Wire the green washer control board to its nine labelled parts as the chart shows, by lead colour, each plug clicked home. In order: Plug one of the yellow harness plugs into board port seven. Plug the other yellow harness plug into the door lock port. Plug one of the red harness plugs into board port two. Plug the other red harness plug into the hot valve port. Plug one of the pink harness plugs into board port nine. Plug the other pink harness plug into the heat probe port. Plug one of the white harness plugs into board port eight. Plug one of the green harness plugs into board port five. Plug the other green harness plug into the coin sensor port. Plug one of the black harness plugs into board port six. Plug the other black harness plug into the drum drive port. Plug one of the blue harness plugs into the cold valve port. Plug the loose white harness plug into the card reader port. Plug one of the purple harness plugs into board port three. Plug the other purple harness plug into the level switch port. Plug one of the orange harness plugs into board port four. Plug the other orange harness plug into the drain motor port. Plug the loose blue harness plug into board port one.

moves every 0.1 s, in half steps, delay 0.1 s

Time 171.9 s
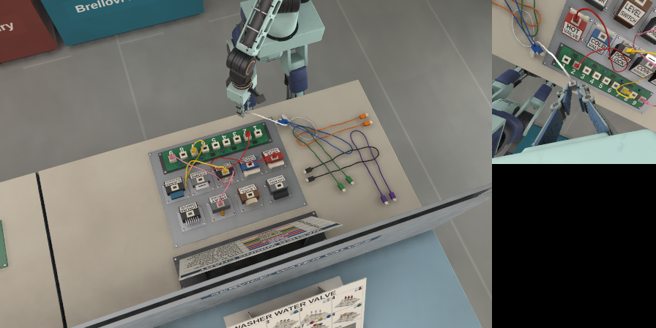C569 R504843429508600496448501415015e542722492

R380504453468544463500
R382514452464544465500
R384522451460544469500
R386534453457546472500
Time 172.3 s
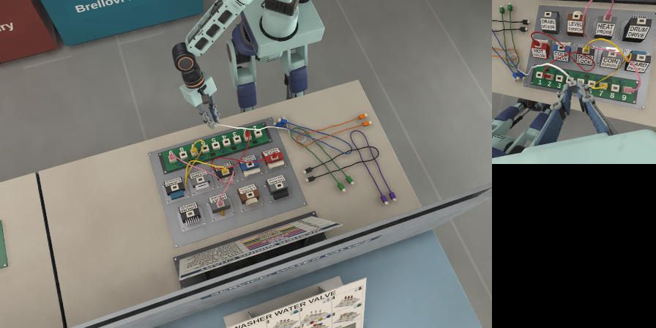C569 R479845418529590467424501435015e524730480

R390544456455546475500
R407554462460540479500
R427558469466534485500
R454556477477524492500
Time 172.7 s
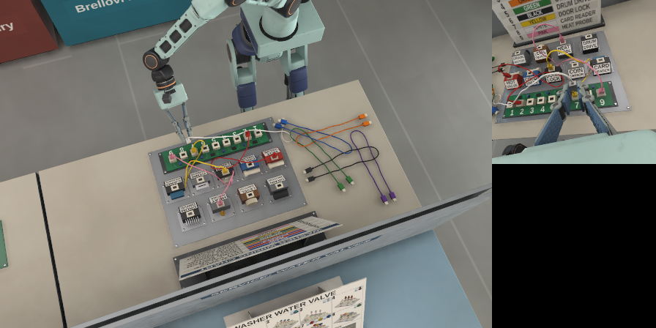C569 R456854410529570434408501461015e500744475

R473554485488512496500
R490542491
R498528494500502500500
R504514499
